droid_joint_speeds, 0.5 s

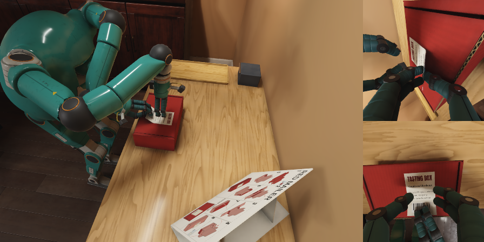R joints 106 56 -61 95 -87 101 -30, 531 -137 919, -1 0 -100, 5 -100 0, 36, tips 0 -27 146, 12 26 147, -12 26 146. L joints 144 -8 -109 77 -98 97 -53, 466 -135 884, 73 44 -53, -57 -4 -82, 0, tips 0 7 144, 12 -6 147, -12 -6 146. Torso joints 387. Base. Camera 704 -713 1499, -11 67 -73, 98 19 3

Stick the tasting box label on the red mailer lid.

[-0.12, -0.02, -0.05, 0.09, -0.10, -0.11, 0.06, 0.71, 0.000, 0.000, 0.000, 0.000, 0.000, 0.000, 0.000, 0.000, 0.000, -0.03, 0.08, 0.07, -0.03, 0.07, -0.05, -0.16, 1.00, 0.000, 0.000, 0.000, 0.000, 0.000, 0.000, 0.000, 0.000, 0.000, 0.000, 0.000, 0.000, 0.000]
